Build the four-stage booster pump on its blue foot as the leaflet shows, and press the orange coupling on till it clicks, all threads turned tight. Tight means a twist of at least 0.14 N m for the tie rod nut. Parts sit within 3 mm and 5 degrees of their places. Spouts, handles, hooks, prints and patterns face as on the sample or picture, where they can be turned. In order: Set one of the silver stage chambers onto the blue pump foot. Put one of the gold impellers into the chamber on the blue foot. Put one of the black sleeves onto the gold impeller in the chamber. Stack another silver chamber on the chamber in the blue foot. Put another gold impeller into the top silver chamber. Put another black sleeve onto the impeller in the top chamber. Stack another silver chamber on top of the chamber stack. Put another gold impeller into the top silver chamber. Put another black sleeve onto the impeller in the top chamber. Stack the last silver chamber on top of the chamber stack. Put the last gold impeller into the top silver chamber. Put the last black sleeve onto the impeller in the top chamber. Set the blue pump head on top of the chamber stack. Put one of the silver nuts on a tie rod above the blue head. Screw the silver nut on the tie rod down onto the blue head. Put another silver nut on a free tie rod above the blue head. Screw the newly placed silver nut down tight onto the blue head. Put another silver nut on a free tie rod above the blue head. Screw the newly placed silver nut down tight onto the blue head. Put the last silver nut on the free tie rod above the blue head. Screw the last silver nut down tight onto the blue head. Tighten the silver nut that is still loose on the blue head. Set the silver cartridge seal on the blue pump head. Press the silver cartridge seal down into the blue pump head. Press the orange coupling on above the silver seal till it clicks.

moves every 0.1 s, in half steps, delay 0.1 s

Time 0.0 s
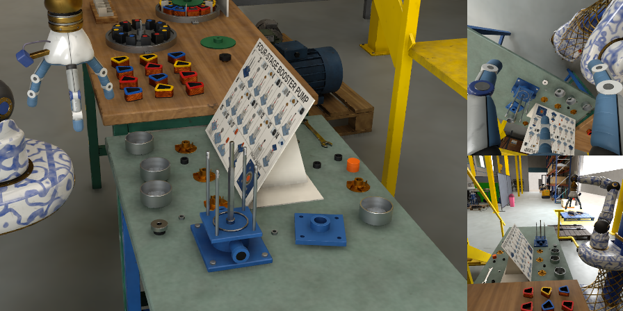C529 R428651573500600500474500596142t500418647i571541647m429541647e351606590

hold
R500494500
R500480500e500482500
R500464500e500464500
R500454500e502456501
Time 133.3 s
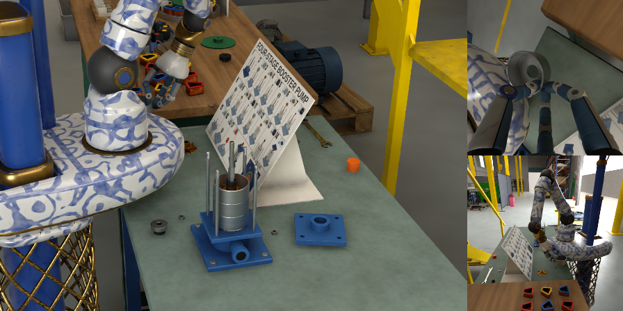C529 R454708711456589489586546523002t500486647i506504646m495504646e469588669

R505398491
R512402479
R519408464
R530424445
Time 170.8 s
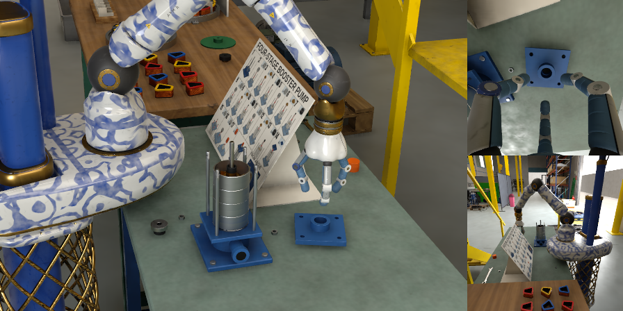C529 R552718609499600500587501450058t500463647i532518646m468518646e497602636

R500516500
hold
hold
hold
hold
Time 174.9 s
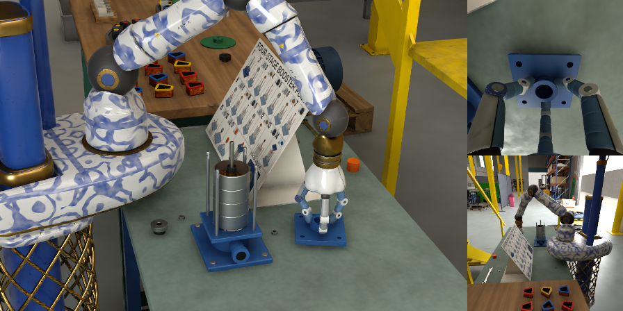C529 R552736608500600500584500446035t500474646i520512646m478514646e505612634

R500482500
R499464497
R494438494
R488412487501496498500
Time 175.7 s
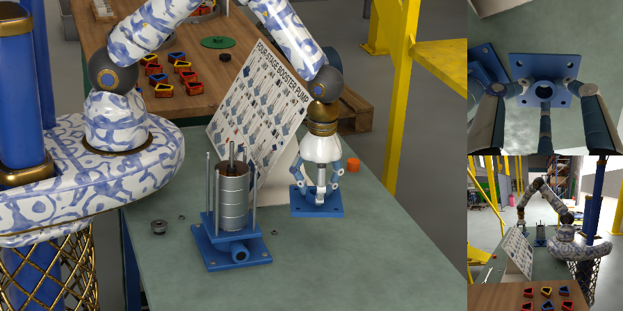C529 R547712602500600500587500450035t500474646i520513646m478514646e494599634

R467404461499492502500
R466404460499492502500
R465404462500490500500
R465404462500490500500
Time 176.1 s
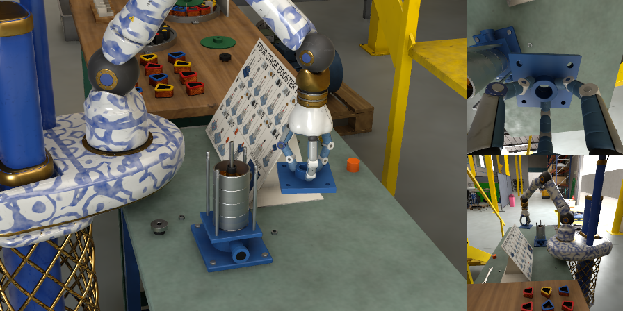C529 R539692593500600500590500456035t500474646i520513646m478514646e481590632

R466404460500492500500
R465406462499490502500
R453414464499490502500
R438426465500488500500i467478475
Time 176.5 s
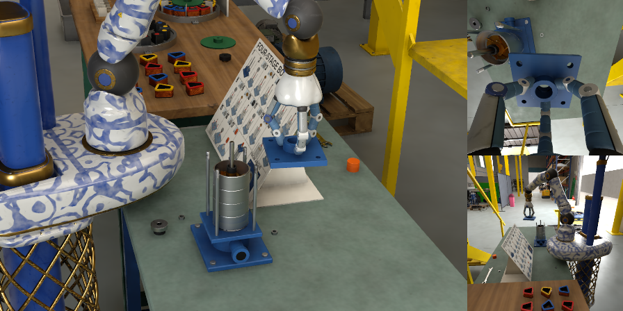C529 R531673585500600500593500463035t500474646i520513646m478514646e470585631

R421450471500488500500
R412474479499488502500
R420492486499490502500
R436504490500492500500
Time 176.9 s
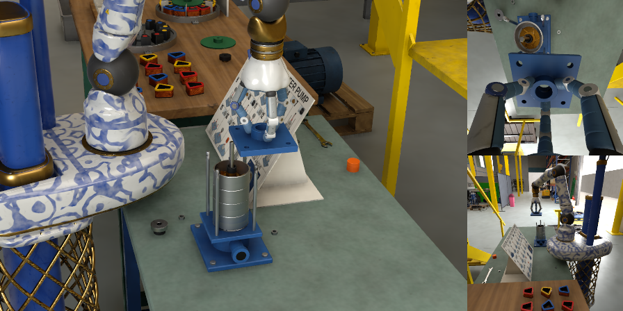C529 R514665579500600500596500471035t500473646i520512646m478513646e458580632

R464512493
R485514499
R496508501499500502500
hold
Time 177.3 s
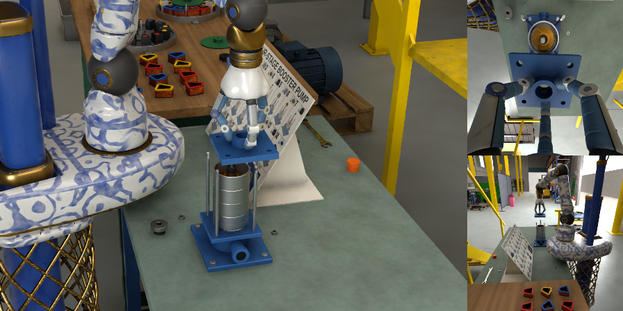C529 R507669578500600500597500474035t500473646i520512646m478513646e453579633

R500492500
Ri468477475
hold
hold
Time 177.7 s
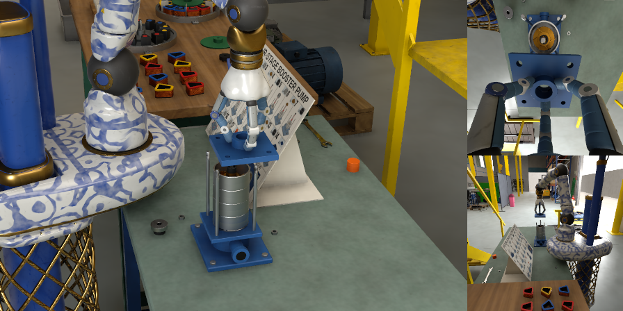C529 R507669578500600500597500474035t500473646i520512646m478513646e453579633

hold
R495494515
R491494531500498500500
R489494543
R488494551499498502500
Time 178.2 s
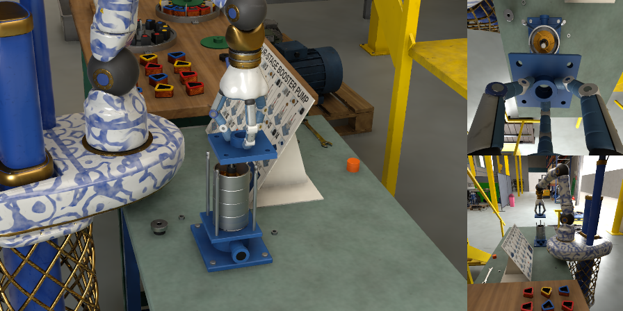C529 R506669581500600500597500474035t500473646i520512646m478514646e451578634

R487496553499496502500
R486498550499496502500
R488510538
R493522525
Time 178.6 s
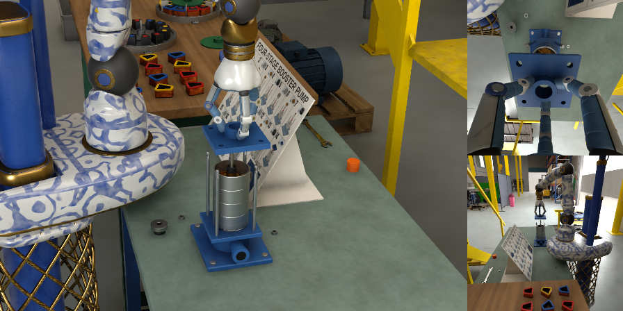C529 R503670592499600499597500477035t500473646i520512646m478514646e443577637

R496532511
R499538504
R500532500
R498522499
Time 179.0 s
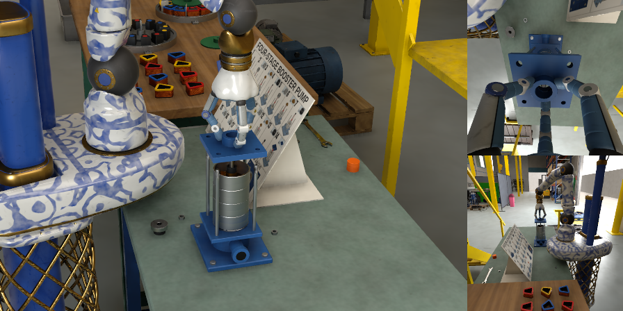C529 R503678595499600499597501477035t500473646i520512646m478514646e444577637

R497508501
hold
R500492500
hold
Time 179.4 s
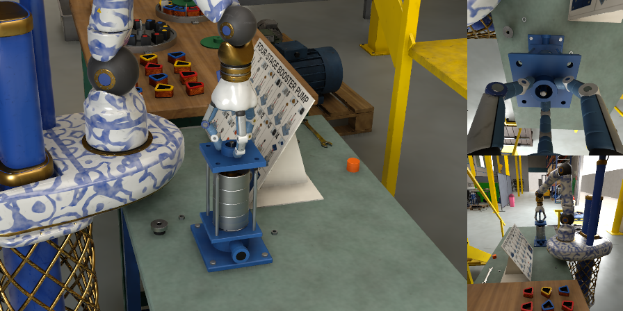C529 R502683596499600499597501477035t500473646i520512646m478514646e446578637

hold
R500496500
R500502500t501531483
R500504500
R500504500
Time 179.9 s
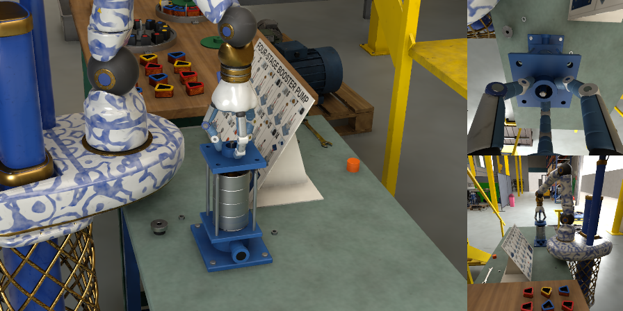C529 R503683595499600499597501477035t500473646i520512646m478513646e447578636

R500504500
R500504500
R500504500
R500504500
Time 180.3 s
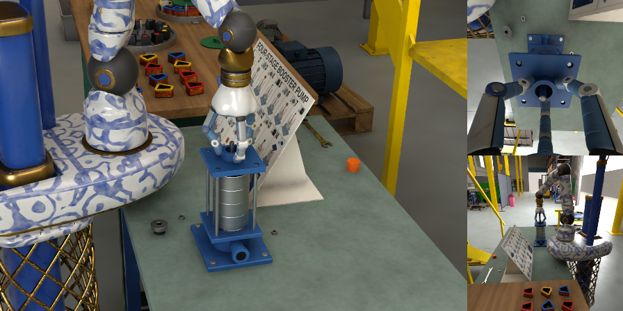C529 R503686595499600499597501477035t500473646i520512646m478513646e448578636

R500504500
R500504500
R500504500
R500504500
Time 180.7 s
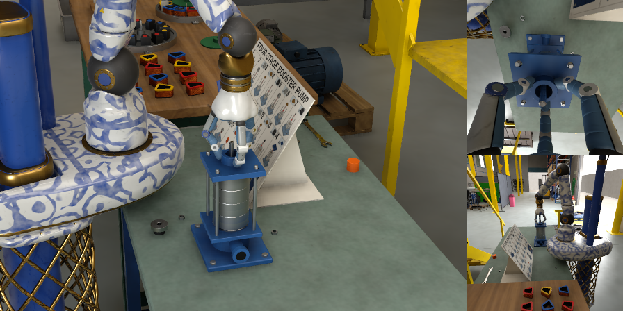C529 R503688595499600499597501477035t500473646i520512646m478513646e450578636

R500502500
R500504500
R500506500
R500494500
hold
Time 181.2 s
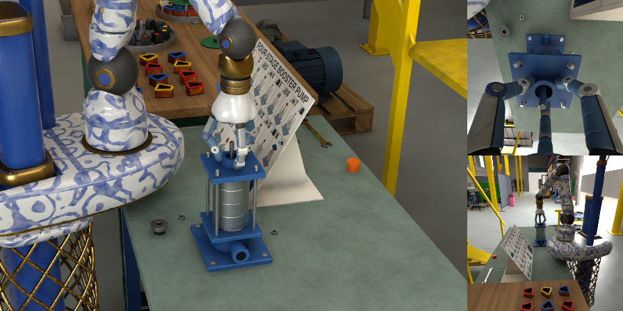C529 R503689595499600499597501477034t500473646i520512646m478513646e451578635

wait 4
R500500500t501528485i470480478m530480479
Rt500513495i485489493m515490493
Rt500499500i500500501m500500501
Rt500499500i501500500m499501500
Rt500499500i501501500m499501500
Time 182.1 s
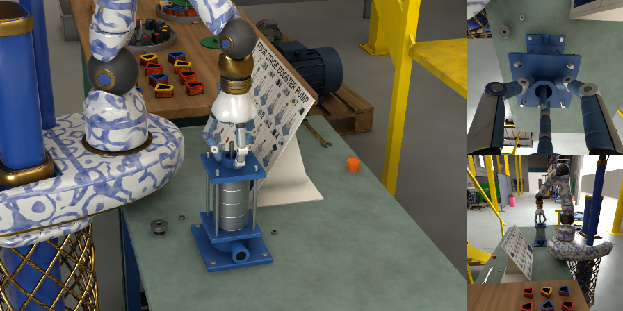C529 R503689595499600499597501477038t500471646i521513647m476514647e451578635

Rt500499499i501501499m499501499
Rt500497500i502501500m498501500
Ri503501500
Rt500499500i502501500
Rt500501500i502501500m499500500
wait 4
R500502500
hold
hold
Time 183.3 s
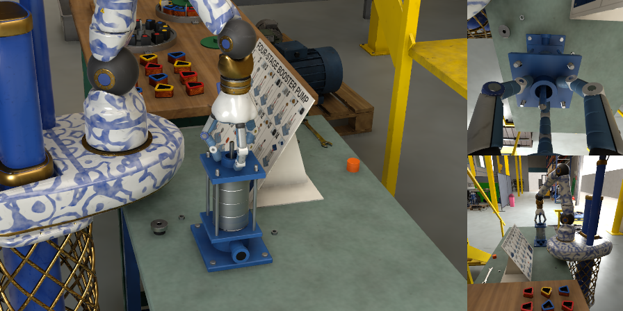C529 R503689595499600499597501477044t500469646i524515646m474516646e451578635

R500486500
R500466500
R500446500t500499500i503501500
R500438500m499501500
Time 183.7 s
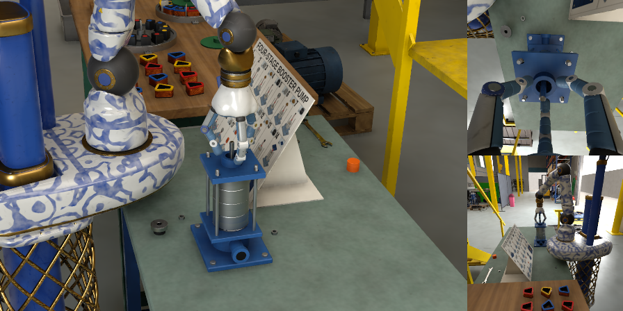C529 R503684595499600499597501477044t500469646i525515646m474516646e448578636

R500448500
R500466500t500499501
R500484500i501500501m499500501
Rm499500500
